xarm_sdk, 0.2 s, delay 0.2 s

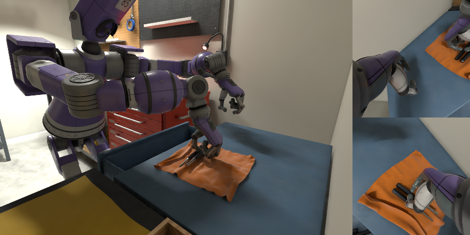R 569 97 864, -33 -9 -94, 91 24 -34, 2, tips 19 33 108, 19 54 109, 6 45 63, -10 43 56. L 559 306 963, 0 0 -100, -99 14 0, 15, tips 17 -25 106, 17 -68 108, 7 -44 75, -10 -40 66. Base. Camera 865 -380 1156, -62 73 -28, 76 65 1
right.set_servo_cartesian([569.1, 97.4, 863.8, -159.9, 0.1, 104.9])
right.set_gripper_position(17)
right.move_thumb(19.3, 32.6, 107.7)
right.move_index(18.6, 54.3, 109.3)
right.move_middle(6.1, 44.7, 62.6)
right.move_ring(-10.2, 42.9, 55.6)
left.set_servo_cartesian([559.1, 306.0, 962.6, 179.9, 0.0, -98.0])
left.set_gripper_position(137)
left.move_thumb(17.3, -25.4, 106.5)
left.move_index(17.2, -68.1, 107.6)
left.move_middle(6.6, -43.6, 74.7)
left.move_ring(-9.9, -39.9, 66.1)
base.move(0.0, 0.0, 0.0)

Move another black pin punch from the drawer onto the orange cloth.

right.set_servo_cartesian([569.1, 97.1, 864.8, -159.9, 0.2, 104.8])
right.set_gripper_position(106)
right.move_thumb(17.3, 27.5, 106.6)
right.move_index(18.0, 66.3, 107.7)
right.move_middle(6.1, 44.1, 71.7)
right.move_ring(-10.2, 40.4, 65.6)
left.set_gripper_position(141)
left.move_thumb(17.2, -25.2, 106.5)
left.move_index(17.2, -68.0, 107.6)
left.move_middle(6.6, -43.6, 74.8)
left.move_ring(-9.9, -39.8, 65.9)
base.move(0.2, 0.1, 0.0)
